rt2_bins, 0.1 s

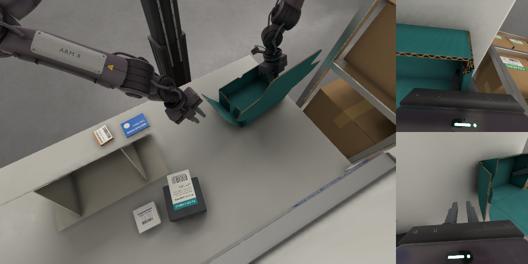R 409 -186 129, 22 42 -88, 5 90 44, 20. L 438 196 30, 41 -1 -91, 3 100 0, 9. Base. Camera 710 -378 734, -38 23 -90, 61 79 -6

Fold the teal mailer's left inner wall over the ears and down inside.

0 129 136 120 137 127 128 166 128 128 128 128 128 128 238 128 128 128
